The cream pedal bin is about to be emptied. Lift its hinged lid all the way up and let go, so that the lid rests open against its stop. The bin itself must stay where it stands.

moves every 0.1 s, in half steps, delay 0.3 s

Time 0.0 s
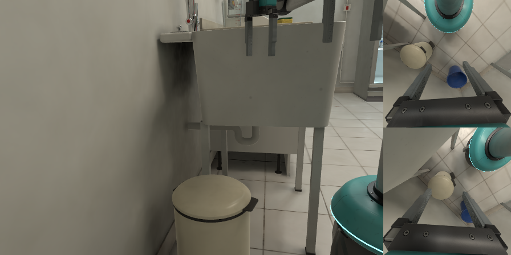C517 R548511456500600501550501413080e582468512 L574503384501600500550500414080e600451322

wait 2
R500500498
R500500496500498500500
R499500492498494498500 L500500500
R501500490498494498500e494504497
R500500486498492498500e489504495
R500500484496490498500e489504493
R498498482496490498500e487502493
R500498480496488498500e485502492
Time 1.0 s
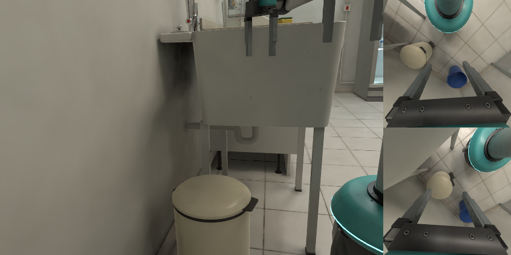C517 R548511454501600500553499415080e580468511 L574503384501600500550500414080e600451322

R500498480498486498500e483500492
R500498480496484498500e485498492
R500496478496484498500e483494492
R502496478498484498500e481492492
R500494480498484498500e481492490
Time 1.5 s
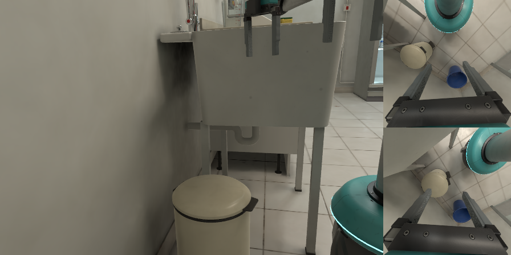C517 R548510449502600497562496422080e576468509 L574503384501600500550500414080e600451322

R500494480498482498500e481492490
R500494482498482498500e483492490
R498492484498482500500e485488492
R498492486498482500500e487486493
R499492490500484498500e487482495
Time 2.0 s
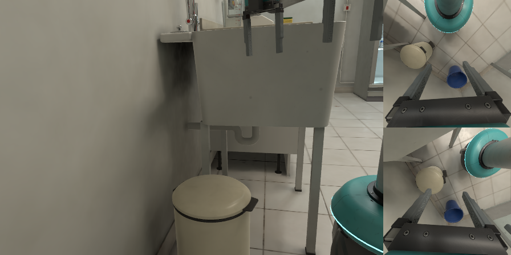C517 R548509443505600495574493433080e571466506 L574503384501600500550500414080e600451322

R499490492500484498500e487480491
R499490494500484500500
R498490498500486500500e493478495
R498490500502488498500e494476501
R496490502500490498500e498476500
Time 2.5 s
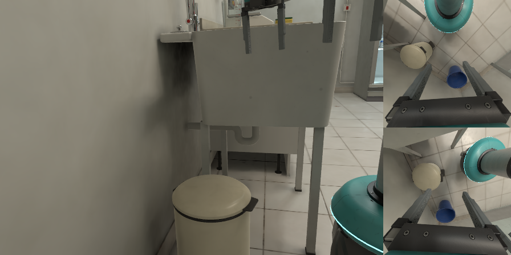C517 R548507441507600495582492444080e568462505 L574503384501600500550500414080e600451322

R499490506500490498500e503480506
R499490508500490498500e507482507
R499490508500492498500e511482505
R499492510498494498500e509480507
R499494510498496498500e513476511
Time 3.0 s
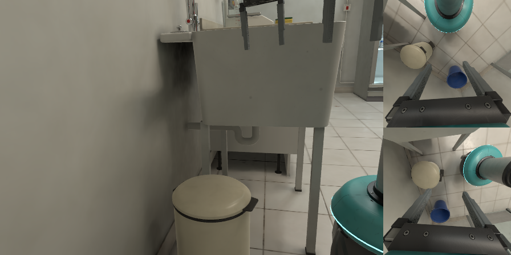C517 R547504441508600497588491453080e567456505 L574503384501600500550500414080e600451322

R499492510496496498500e515478510
R501492510496498498500e515484512
R501496510496498496500
R503496510494498497500e515496510
R503498508492498497500e515508512
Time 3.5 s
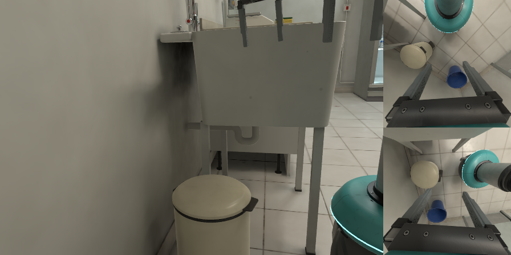C517 R547502444510599495590489459080e570450507 L574503384501600500550500414080e600452322

R503496506492500497500e513516511
R502498504492500497500
R504500504492500497500e513508509
R504500502492498497500
R504500502492498497500e509510507
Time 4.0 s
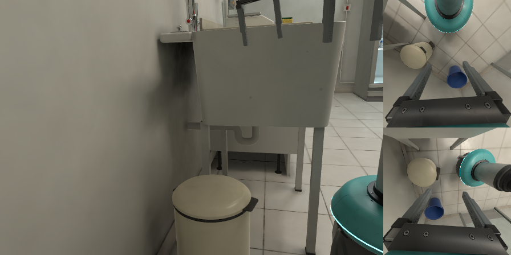C517 R548501446513598488590483461080e576451510 L574503384501600500550500414080e600452322

R504500500494500497500
R502500500492500499500e509510505 Le498500500
R502502498492500499500e507510507
R502500498494500499500e506508503
R504502498496498498500e504504504
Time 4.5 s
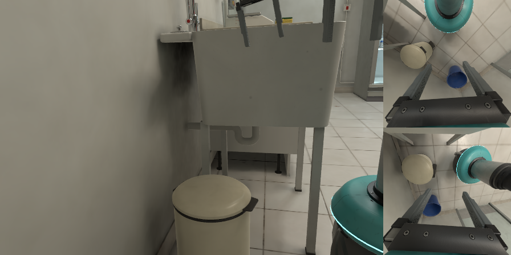C517 R549501446516597482590478463080e578453511 L574503384501600500550500414080e600452322

R502502498496498498500e504504504
R502500498496500498500e504504504
Re502504504
hold
hold
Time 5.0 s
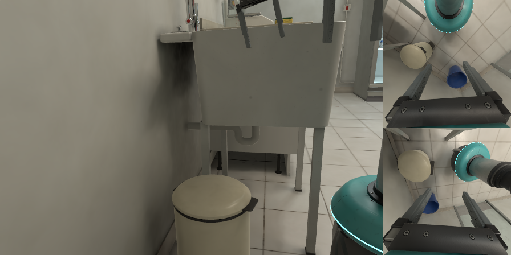C517 R549502446517596476590475465080e580455512 L574503384501600500550500414080e599452322

R494522487510492501494
R491548473524484501484
R489576459536476500500
R489594455542470501484e381506411
R489604455543464503500e385514388
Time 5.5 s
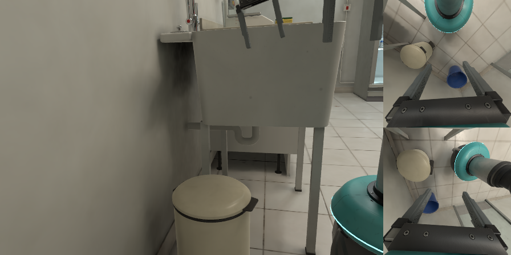C517 R549505444518596481591476467074e573454509 L574503384501600500550500414080e599452322

R492606461541460503488
R494608466539456504500
R498610468534452502489
R501614472528450503500
R503614477525450505489
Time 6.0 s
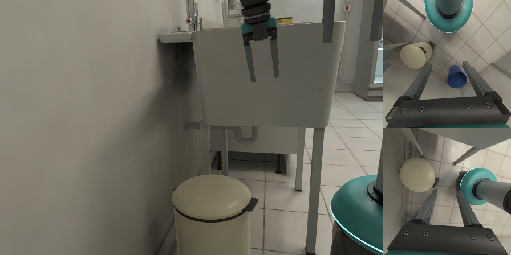C517 R546528434517597520598485487045e550458487 L574503384501600500550500414080e599452322

R504616481521448508500e493562400
R504616483517446508495e506564407
R504616485513446511500e517568420
R507618487510446513500e528574428
R505618489508446515500
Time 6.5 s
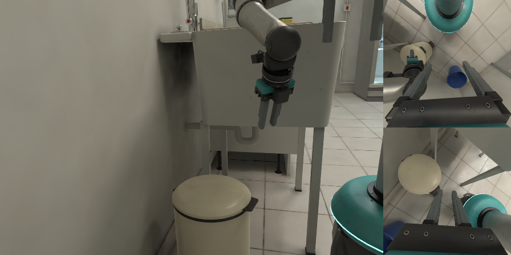C517 R547562426494586551594487533020e542478451 L574503384501600500550500414080e599451322

R503616490504446518500e551584452
R503608488502450520500e564590479
R503596490500456520500e570586492
R501574494498468518500e562566497
R499552494497478512500e549546503
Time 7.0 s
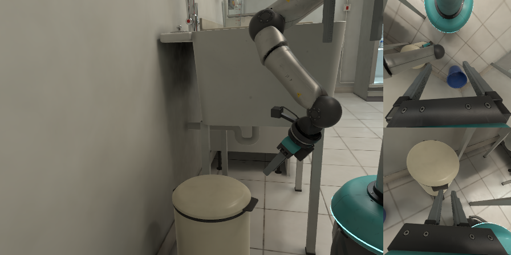C517 R548593424458578546568493573020e554500437 L574503384501600500550500414080e599452322

R500528496499488506500
hold
R500500500
R500500502498500500500
hold
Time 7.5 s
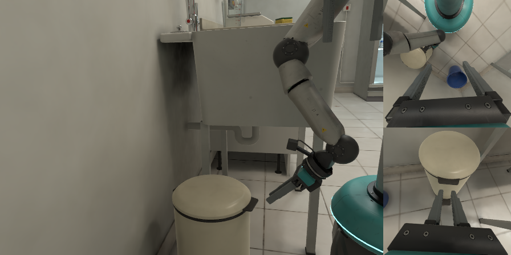C517 R549608422440572535550500587020e565510436 L574503384501600500550500414080e599452322

R500500500
R498502500
R489516509
R482534516
R480556516e540530497
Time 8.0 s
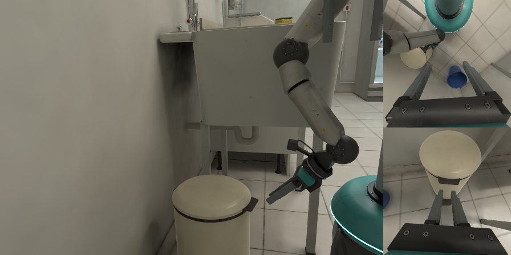C517 R549608422440572534550501587020e565510437 L574503384501600500550500414080e600452322

R479570510e561540485
R478562515e558534479
R475542513e542522483
R474516515
R477496513
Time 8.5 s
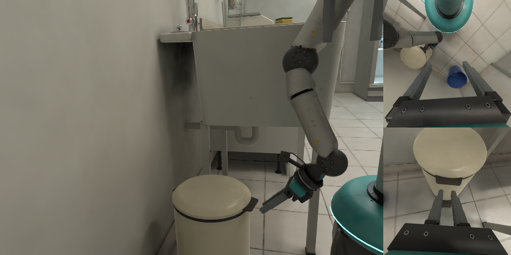C517 R545619426440572535550500587020e573516436 L574503384501600500550500414080e600452322

R485478508
R494464505
R498454504
R496444504500502502500
R492430505502506502500
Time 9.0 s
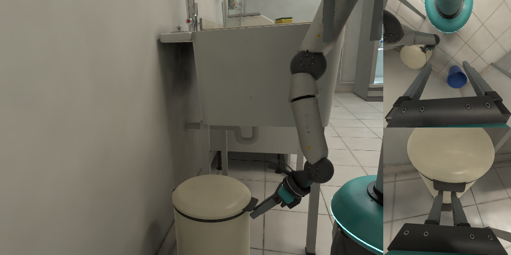C517 R539621429440572534550500587020e572516438 L574503384501600500550500414080e600452322

R489418507502510502500
R481410512502514504500e447450528
R474408515502516504500
R466408518504518504500
R462408522505522506500
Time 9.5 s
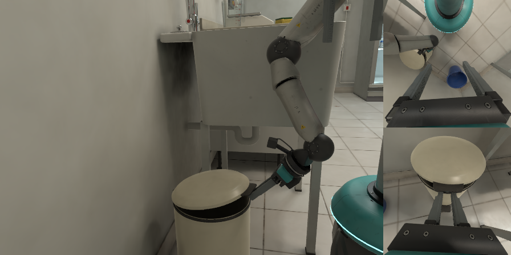C517 R538603430441572537554500584020e558505446 L574503384501600500550500414080e600452322

R457412525505522506500
R451418528505522506500
R443424531506522503500
R437430533504522504500
R434438536504520504500e482454518
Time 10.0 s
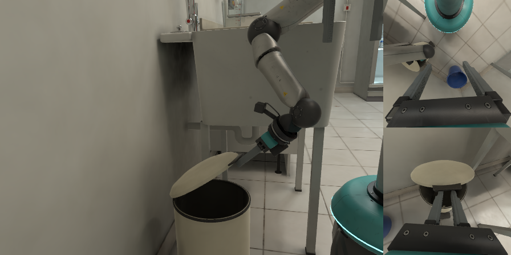C517 R528579435446568549568501573020e548491455 L574503384501600500550500414080e600452322

R430444538504520504500
R424450541504518504500
R422458543504514504500
R424468543502510502500
R428474540500506502500
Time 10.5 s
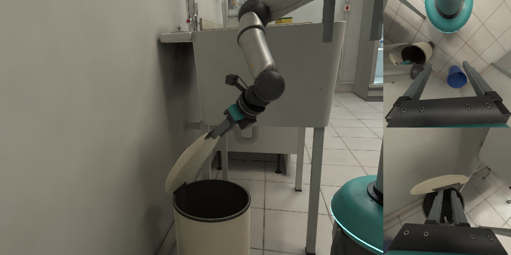C517 R510562444456565562581500558020e544480460 L574503384501600500550500414080e600452322

R434482538
R440488535
R449494530
R457498525
R466500518
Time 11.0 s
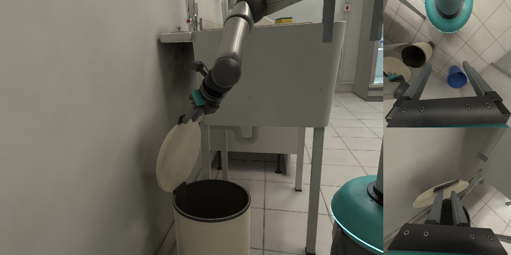C517 R491555455459563566585500553020e543476463 L574503384501600500550500414080e600452322

R473500513
R481502510
R487502508
hold
hold
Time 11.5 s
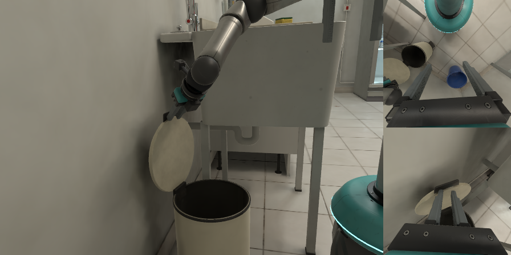C517 R482554461459563566585500553020e543476462 L574503384501600500550500414080e600452322

hold
R517494486
R535488468500500500540
R549482452500500500540e493488495
R556480445500500500540
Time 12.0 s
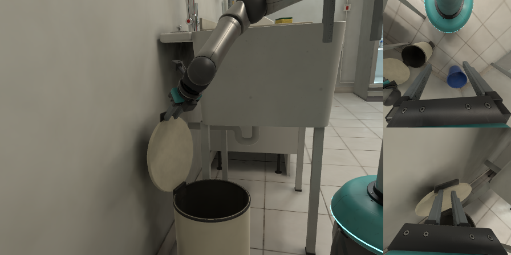C517 R481554461459563566585500553020e543476462 L574503384501600500550500414080e600452322

R556480445500500500540
R551482452502500500536
R540488461
R527492473
R515496486
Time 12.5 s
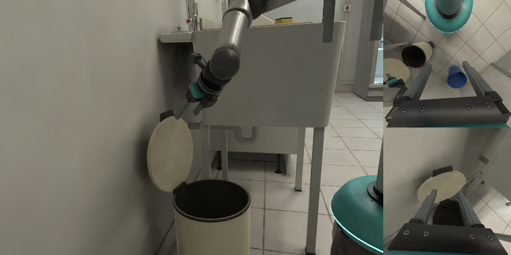C517 R494550448458563565584501554057e542474461 L574503384501600500550500414080e599452322

hold
hold
hold
hold
R500500500
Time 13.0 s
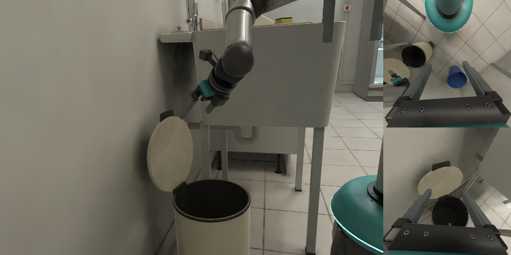C517 R499548443458563566585500553080e542475458 L574503384501600500550500414080e599452322

hold
hold
hold
hold
hold
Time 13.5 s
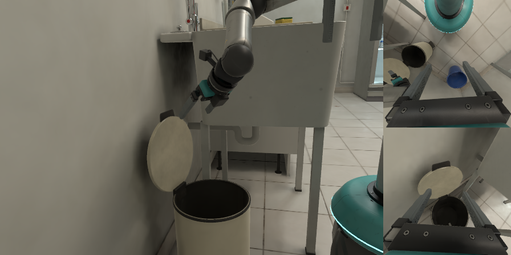C517 R499548443458563566585500553080e542475458 L574503384501600500550500414080e600452322

hold
hold
hold
hold
hold
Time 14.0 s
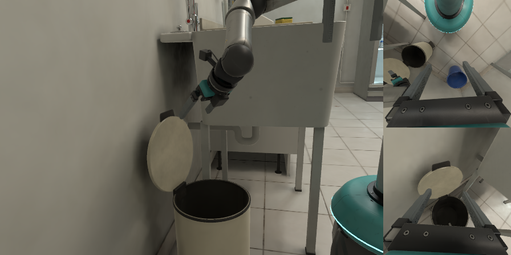C517 R499548443458563566585500553080e542475458 L574503384501600500550500414080e600452322

done
